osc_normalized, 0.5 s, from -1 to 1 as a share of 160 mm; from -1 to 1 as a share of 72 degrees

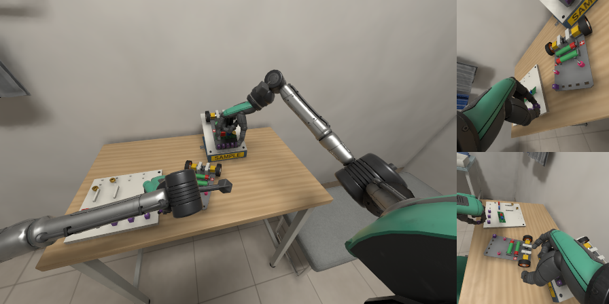R 523 -229 1034, -23 24 -94, 71 71 1, 37, tips 15 11 124, 15 83 126, 6 43 75, -10 40 66, -21 39 59. L 415 9 942, 6 32 -95, -100 -4 -8, 1, tips 15 -35 124, 16 -58 126, 7 -45 62, -10 -43 56, -22 -42 51. Base. Head -24 34. Camera 119 -36 1345, 70 -34 -63, -41 -91 4

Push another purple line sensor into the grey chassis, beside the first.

[0.000, 0.000, 0.000, 0.000, 0.000, 0.000, 0.24, 0.000, 0.000, 0.000, 0.000, 0.000, 0.000, 0.000, 0.000, 0.000, 0.000, 0.000, 0.000, 0.000, 0.000, 0.000, 0.071, 0.253, 0.002, -0.168, 0.022, 0.220, 1.00, 0.000, 0.000, 0.000, 0.000, 0.000, 0.000, 0.000, 0.000, 0.000, 0.000, 0.000, 0.000, 0.000, 0.000, 0.000, 0.000, 0.000, 0.000, 0.000, 0.000]
